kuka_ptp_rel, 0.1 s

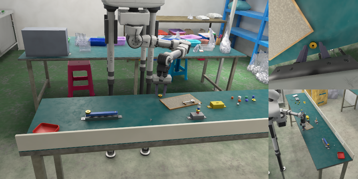R joints -92 83 95 136 99 91 -39, 548 132 876, 1 0 -100, -9 -100 0, 39. Torso joints 663. Base. Camera 1729 -234 1502, -88 15 -44, 15 99 4

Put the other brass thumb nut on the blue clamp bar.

PTP_REL {A1 -0.07, A2 -0.02, A3 0.09, A4 -0.03, A5 0.07, A6 -0.05, A7 0.09}
